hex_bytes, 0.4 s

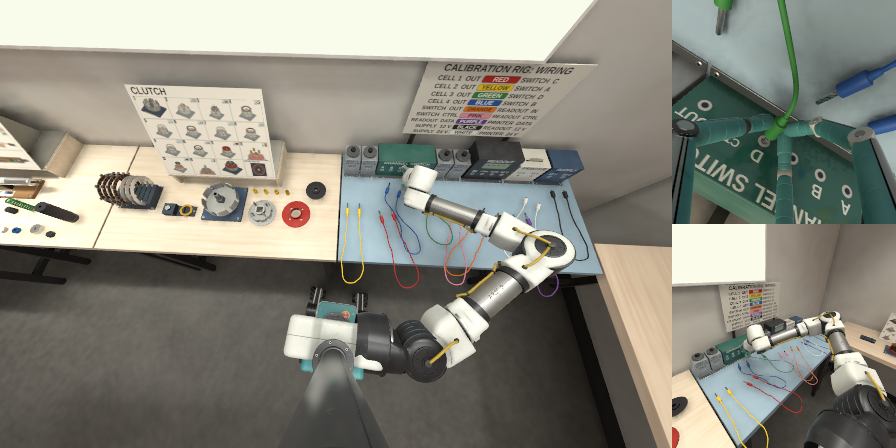R 318 879 562, 13 83 54, -99 10 8, 6, tips 0 -18 198, 3 4 197, -5 3 199. Base. Camera 926, 0 93 36, 100 1 0

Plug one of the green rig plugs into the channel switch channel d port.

7967F2842800800800BCA80087A7C277D7BE7908837BF798800800800
